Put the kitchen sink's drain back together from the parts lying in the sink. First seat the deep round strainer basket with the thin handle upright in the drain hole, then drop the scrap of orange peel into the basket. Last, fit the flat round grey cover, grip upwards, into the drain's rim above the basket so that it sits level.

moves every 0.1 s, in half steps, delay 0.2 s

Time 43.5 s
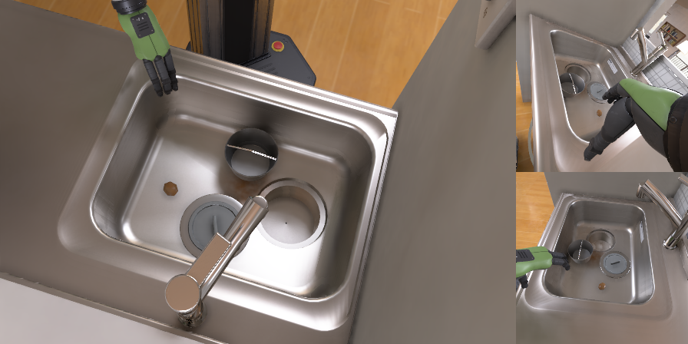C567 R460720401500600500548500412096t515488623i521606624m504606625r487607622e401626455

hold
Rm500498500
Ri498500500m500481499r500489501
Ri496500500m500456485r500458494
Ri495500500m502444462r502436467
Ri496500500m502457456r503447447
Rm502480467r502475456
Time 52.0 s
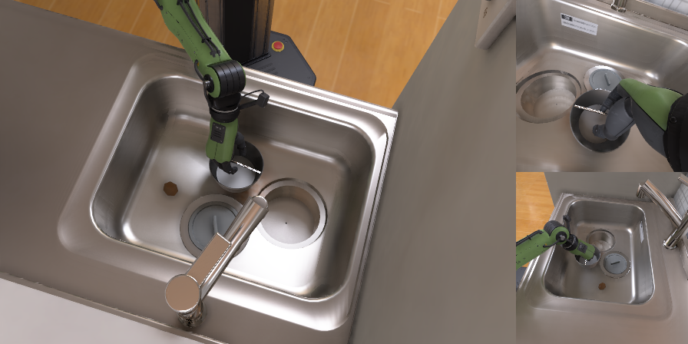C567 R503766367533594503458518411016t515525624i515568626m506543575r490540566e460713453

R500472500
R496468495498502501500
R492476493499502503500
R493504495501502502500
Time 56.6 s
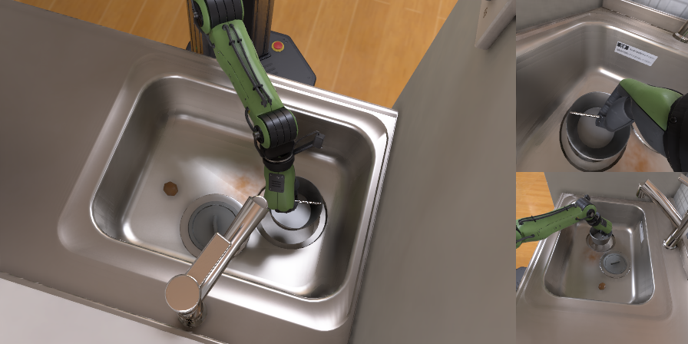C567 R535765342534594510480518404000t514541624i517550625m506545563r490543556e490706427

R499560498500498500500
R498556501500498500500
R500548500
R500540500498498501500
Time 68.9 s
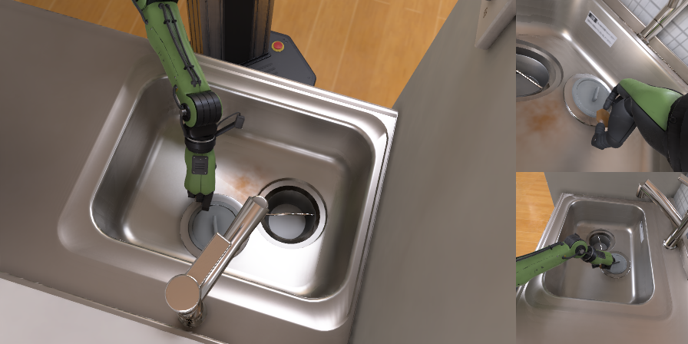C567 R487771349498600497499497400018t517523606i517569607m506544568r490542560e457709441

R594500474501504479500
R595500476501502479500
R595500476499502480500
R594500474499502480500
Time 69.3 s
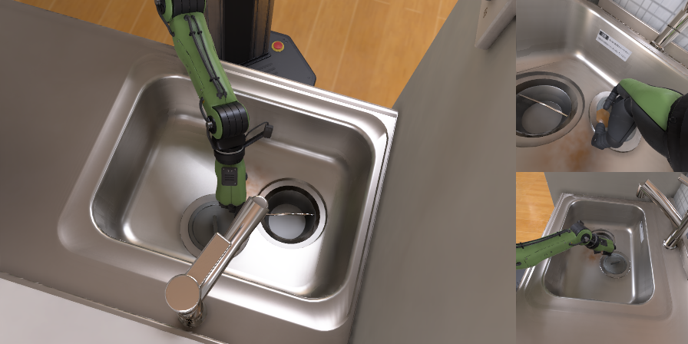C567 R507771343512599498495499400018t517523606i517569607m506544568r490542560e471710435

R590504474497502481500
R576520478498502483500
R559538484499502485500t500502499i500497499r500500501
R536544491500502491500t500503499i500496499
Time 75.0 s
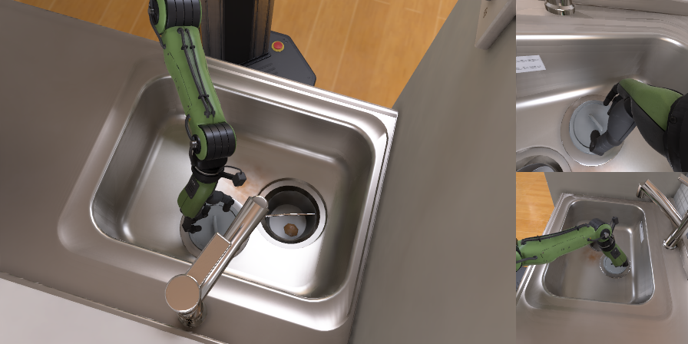C567 R489765332537592489420525445045t518508618i516590621m505546596r490541565e469703422

Rt499496500i504502500m501519500
Rt499498500
hold
hold
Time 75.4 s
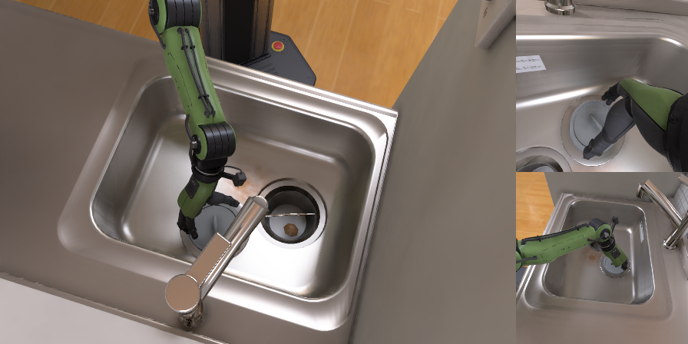C567 R490765332537592489420526445096t516488623i523604625m506601626r490541566e469703422

hold
Ri498500500m499491500
Ri495500500m498470494
Ri493500500m499447474
Ri493500500m501448453
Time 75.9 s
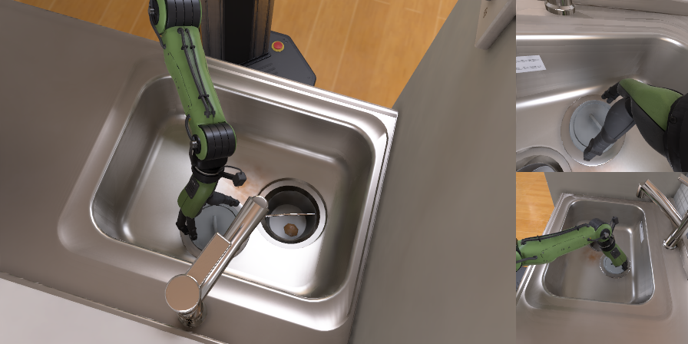C567 R490765332537592489420526445096t516488623i523606624m506602625r490541566e469703422

Rm501468456
Rm501489474
Rm501498491
hold
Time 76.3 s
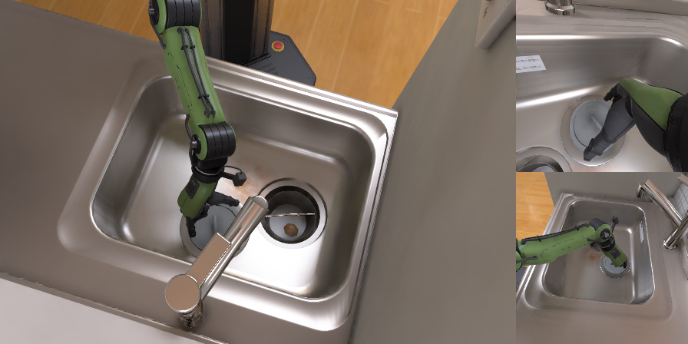C567 R490765332537592489420526445072t515488623i516605624m506544579r490541566e469703422

Rm500500499
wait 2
R500508500t500507502i500494502
R500514500499500498500t500516502i500483502
R500518500499498498500i500483501
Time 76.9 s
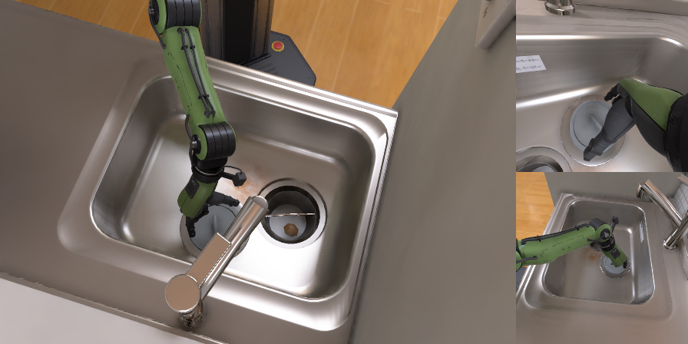C567 R490765332537592489420526445072t516487623i515606624m506543574r490541565e469703422

R500518500t499511500i500488500
R500518500500498500500t499508499i500490499
R500518500499498498500t500509499i500487500
R500516500497496499500t500511500i500487500
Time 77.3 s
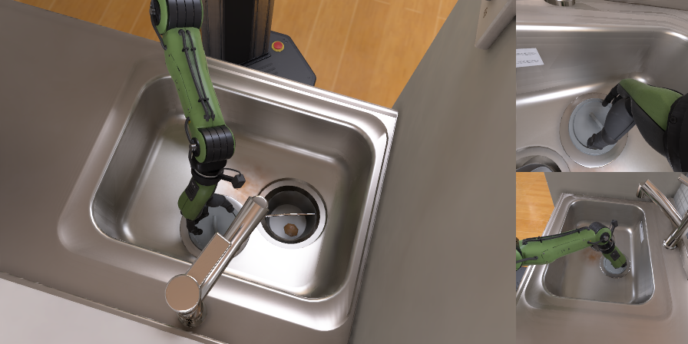C567 R490769332538592489421526444047t515504625i515588625m506543574r490541566e469703422

R500516500t500512500i500488500
R498514501t500511500i500489500
R500512500t500509500i500496500
R500510500500498500500t500509500i500496500
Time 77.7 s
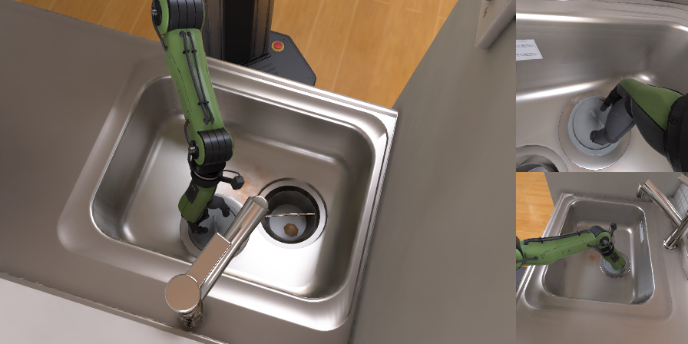C567 R490772332539592489422526443027t515516625i515573625m506543574r490541565e470703421

R500510500t500501500i500497500m500500499
R500508500t500504499i500491499m500500497r500500498
R500506500t500501500i499500500m500501500r500500501
R500504500t500506499i500497499m500500499r500500499
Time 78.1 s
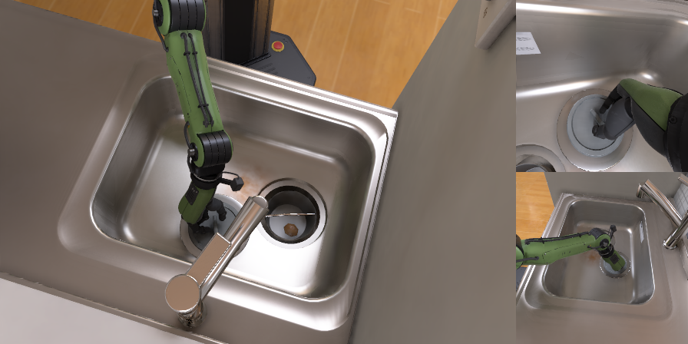C567 R489775332539592489423526442016t515524624i516567625m506543574r490541565e471703421

R500504500t500501500i500503500m500500502r500500502
Rt500501500i500498500r500500501
Rt500504499i500495499m500500498r500500498
Rm500500497
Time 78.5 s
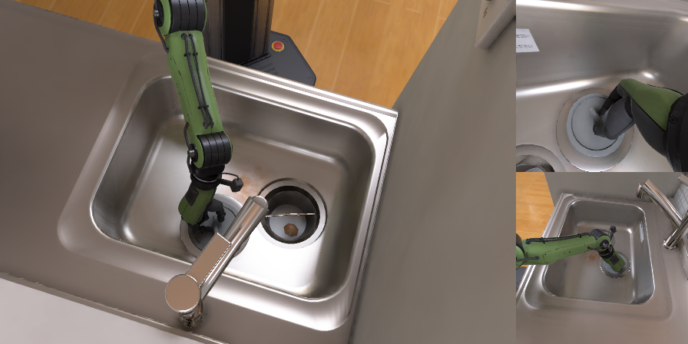C567 R489775332539591489423526442011t515528624i516564624m506544573r490540566e471703421

Rt500500501i500503501m500500501r500500501
Rt500501501i500501501r500500502
R500502500t500502501i500500501
R500504500t500505500i500497500
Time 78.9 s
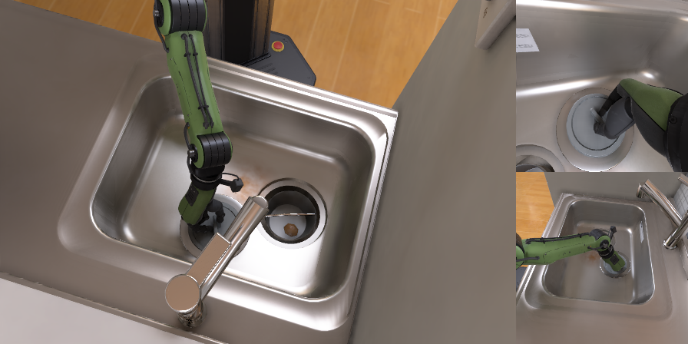C567 R489776332539591489423526442008t515529624i516562625m506543573r490540565e471703421

Rt500505500i500497500
R500504500500500500500t499500500i500497501
R500502500t500499500i500497501
Rt500502499i500501500
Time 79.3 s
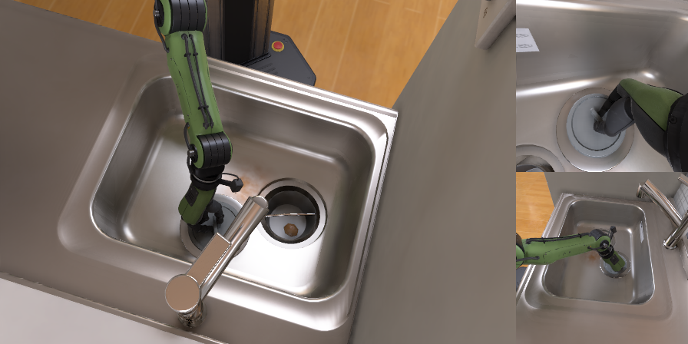C567 R489776332539591489423526442004t515532625i516559625m506543574r490541566e471703420

Rt501511497i501495498m500500499r500500499
Rt501519494i502488494m500500497r500500497
R501496502500498500500t502524492i503482492
R503486501498498501500t501522492m500500497r500500497
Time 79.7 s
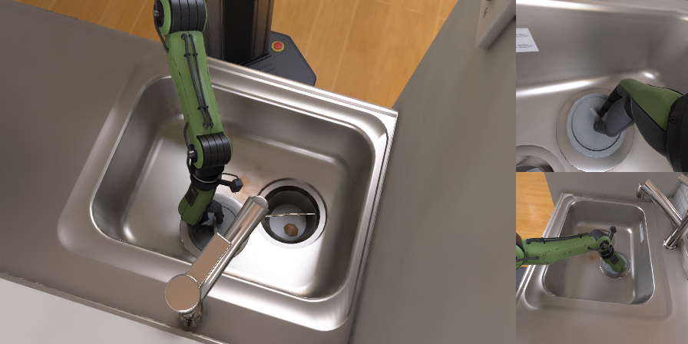C567 R489776332539591489423526442003t516533624i516557625m506544574r490541565e471703420

R506474499498496501500t502513496i502489496m500500497r500500497
R512466501499494503500t504505499i501493498m500500497
R525464506497488504500i501492497m500500497r500500497
R540466509496480502500t505508498i502489496m500500497r500501497
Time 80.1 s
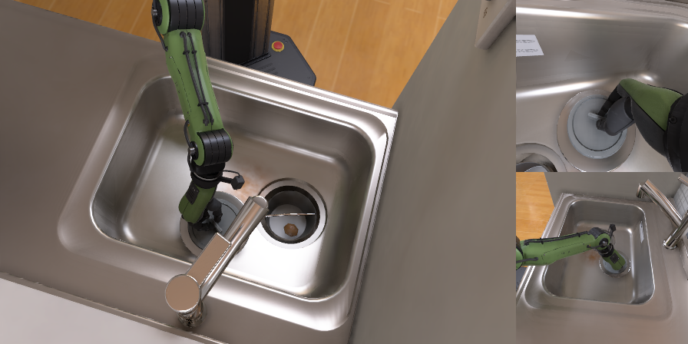C567 R490772332539592489424525440000t513538623i516557625m506544570r490541561e470703422

R552478510496474502500t503511496i502488495m500500497
R556490510497470504500t503514495i502486495m500500497r500501497
R559500511497468504500t503516494i503485494m500500497
R561500510495468503500t503517493i503483492m500500497r500501498
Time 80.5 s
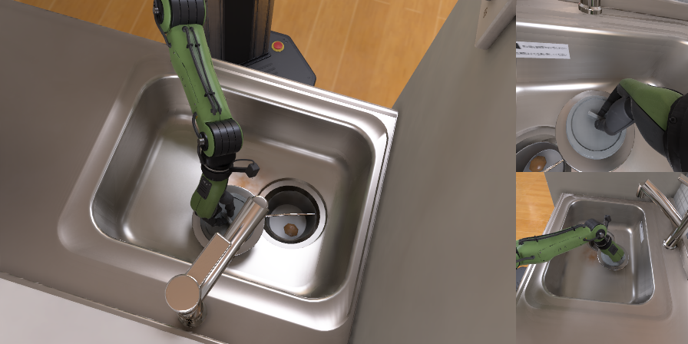C567 R498767334538592493433522429000t515537624i516556624m506544567r490542558e471705424

R562500514495466503500m500501498
R562500514495466503500t504518494i503481492m500501498r500501499
R565502515495468503500i503482492
R570504515494468501500
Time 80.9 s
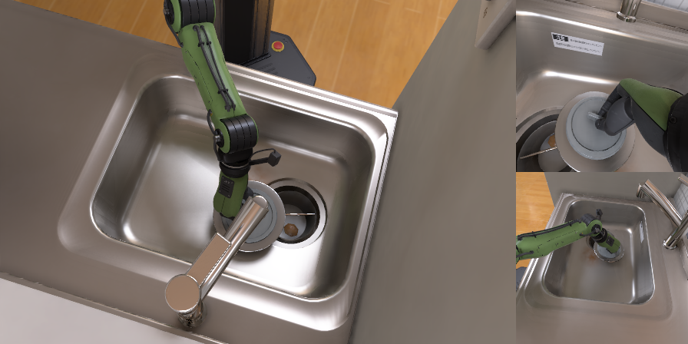C567 R510767336536593499452518414000t514538623i516556624m507545564r490543556e475707426

R568506516494470501500
R564508513494472501500
R557508512496478500500
R547508510497482499500
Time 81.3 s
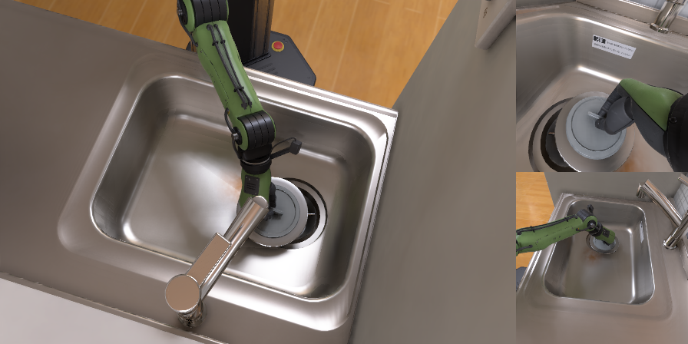C567 R524768339535594503471513405000t515538624i516556625m507545563r490543556e482708428

R537508508498486501500
R528508507498490501500
hold
R505500502
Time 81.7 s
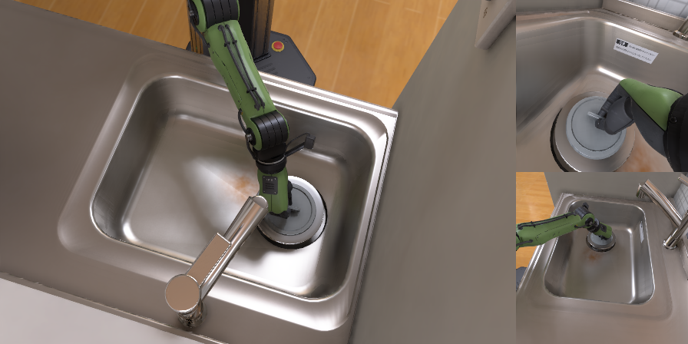C567 R533770341533594505483511402000t515538624i516556625m507545563r490543556e488707429

hold
hold
R500508500499500498500
R499518503
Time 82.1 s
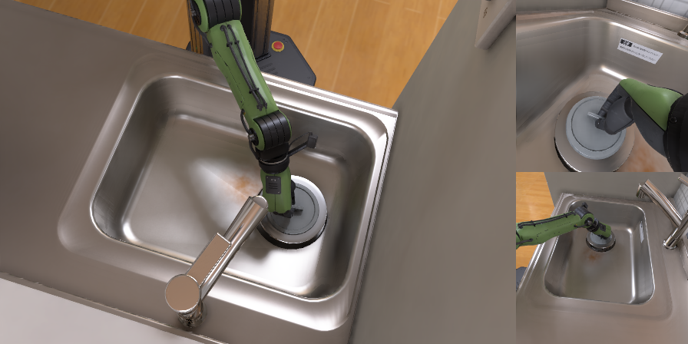C567 R534770342534594505484511402000t515538624i516556625m507545563r490543556e489707429

R499526503499500498500
R498526501499502498500
R498524501498502496500
R500520500t505517493i503481492
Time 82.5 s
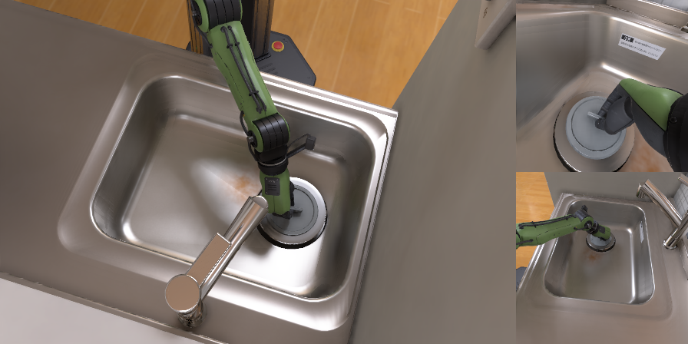C567 R534774342534594504484510402000t515538624i516556625m507545563r490543556e489707429

R500518500
R500514500
R498512501
R498508501
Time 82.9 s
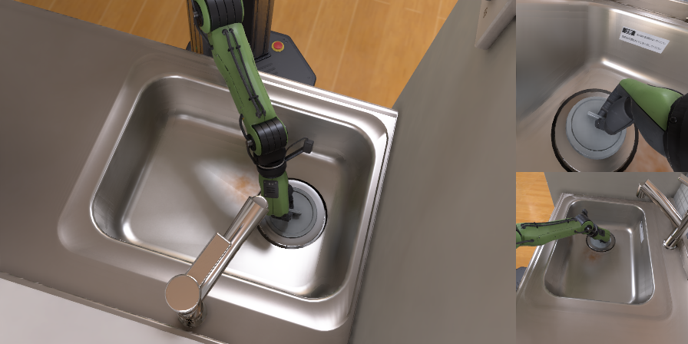C567 R534778342536593504484510402000t515538624i516556625m507545563r490543556e490707428

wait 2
R500504500t503513495i502486494
Rt501505499i500495499
Rt500499500i500501500
Rt500498500i500502500
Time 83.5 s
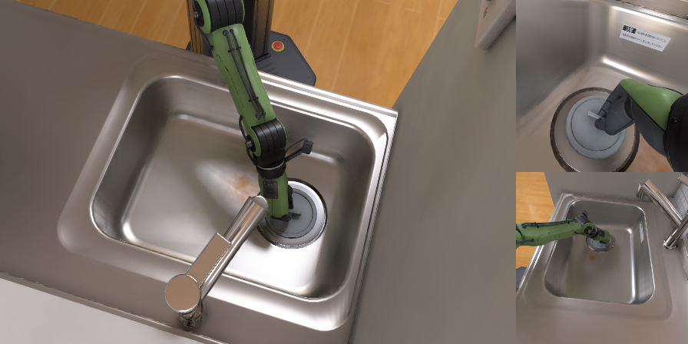C567 R534779342536593503484510402000t515537624i516555624m507545562r490543556e490706427

Rt500497500i500504500
Rt500496500i500504500
Rt500489500i499513500m500499505r500498504
Ri499515500m500499504r500499505
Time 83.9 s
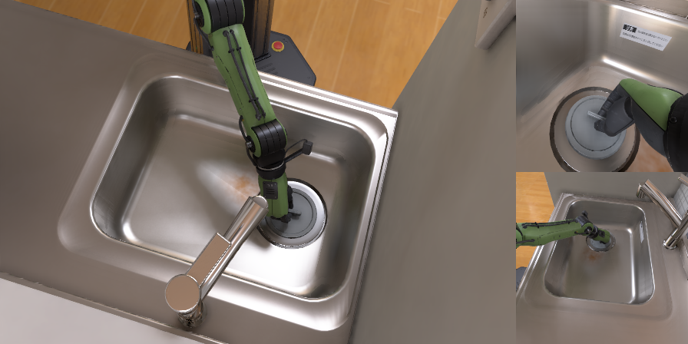C567 R534780342536593504484510402003t515534624i516558625m507545562r490543556e490706427

Ri498515500m500499508r500500507
Ri499512500m500499507r500499506
R500500500i499508501m500500506r500499505
R498486501500502500500m500500504
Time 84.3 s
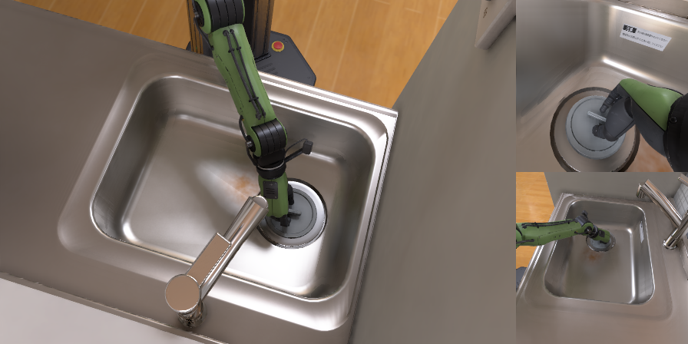C567 R534780342536593503484510402018t515524624i515571624m507544569r490542561e490706427

R498468501r500499502
R499446503i500496501
R499432507500502500500i500494500
R494418516499504498500i500493500
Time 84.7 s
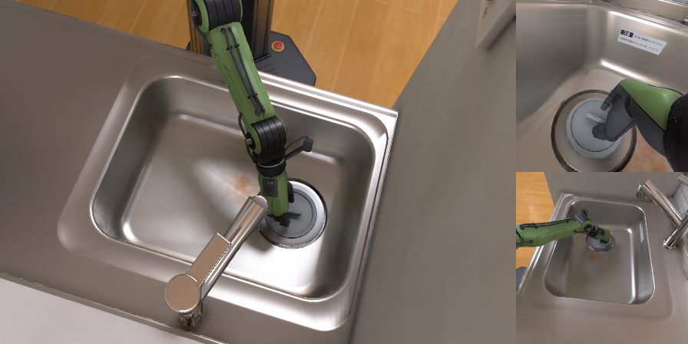C567 R533775342536593503483510402022t515523624i515578625m507543574r490540566e489707428

R493410526
R488406535500504500500
R486410540503504501500
R487420537503504501500
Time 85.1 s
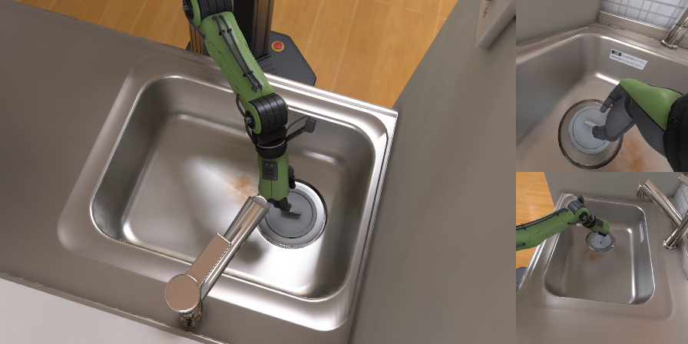C567 R532758346537593502481509402019t515523624i515571625m507543574r490540566e484710434

R489434532
R492448524500502500500
R495462518
R498480510
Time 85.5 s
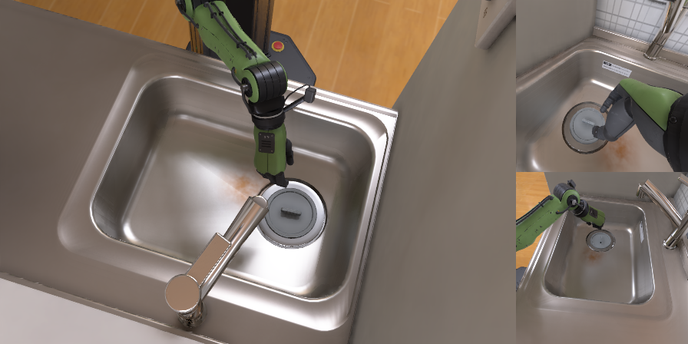C567 R529742353536593501478510403019t515523624i515571625m507543574r490540566e480712439

R502494504
hold
hold
hold
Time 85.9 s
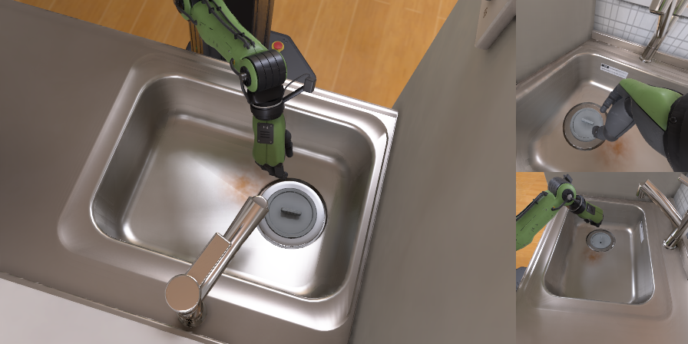C567 R528739355536593501478510403019t515523624i515571625m507543574r490540566e479712440

hold
hold
hold
hold
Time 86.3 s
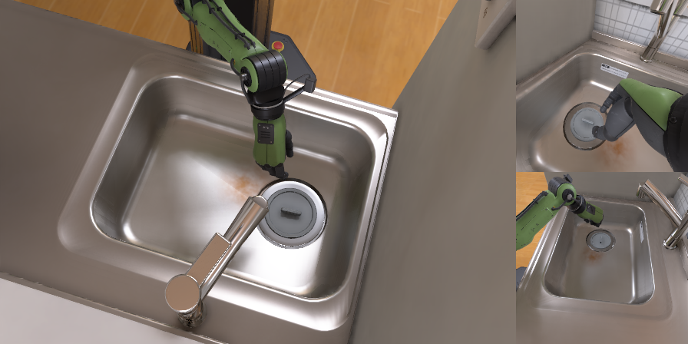C567 R528739355536593501478510403019t515523624i515571625m507543574r490540566e479712440

hold
hold
hold
hold
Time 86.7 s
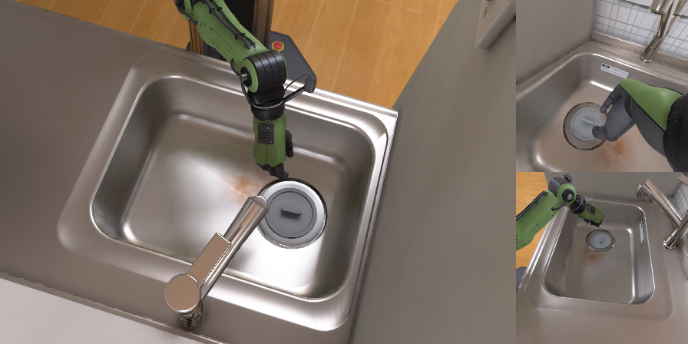C567 R528739355536593501478510403019t515523624i515571625m507543574r490540566e479712440

done
